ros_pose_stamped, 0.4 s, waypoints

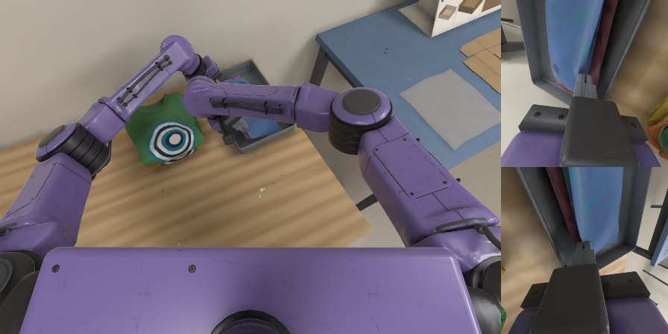R 521 25 41, 21 -43 -88, 41 -78 47, 2. L 662 100 39, 21 -42 -88, -40 78 -47, 2. Base. Head 0 66. Camera 110 0 657, 41 0 -91, 0 -100 0
right_pose: {position: {x: 0.5208, y: 0.0248, z: 0.0405}, orientation: {x: 0.942, y: 0.229, z: 0.054, w: 0.239}}
right_gripper: {position: 0.0022}
left_pose: {position: {x: 0.6623, y: 0.0996, z: 0.0395}, orientation: {x: -0.229, y: 0.943, z: -0.237, w: 0.055}}
left_gripper: {position: 0.0018}
base: {forward: 0.0000, left: 0.0000, turn_left: 0.000}
head: {pan: 0.002, tilt: 1.153}

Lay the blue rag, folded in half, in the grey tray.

right_pose: {position: {x: 0.5196, y: 0.0267, z: 0.0379}, orientation: {x: 0.943, y: 0.229, z: 0.055, w: 0.235}}
right_gripper: {position: 0.0037}
left_pose: {position: {x: 0.6613, y: 0.1019, z: 0.0376}, orientation: {x: -0.229, y: 0.943, z: -0.234, w: 0.055}}
left_gripper: {position: 0.0035}
base: {forward: -0.0003, left: 0.0000, turn_left: 0.000}
head: {pan: 0.002, tilt: 1.151}
